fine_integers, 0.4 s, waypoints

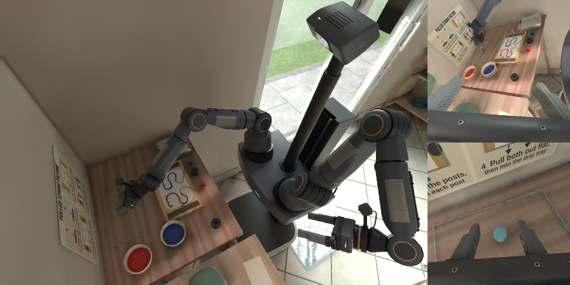R 777 -151 938, 69 -22 -69, -30 -95 0, 56. L 214 316 1213, 56 -71 -44, -80 -32 -51, 110. Base. Camera 585 414 1891, -27 -58 -77, -91 41 2
77681,-15067,93770,27521,-4204,11694,5552,21446,31592,121279,18543,-17285,15709,11000,0,0,0

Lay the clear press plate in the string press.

79440,-15577,89482,27520,-4202,11700,5552,21458,31582,121276,18537,-17293,15722,11000,1,0,0
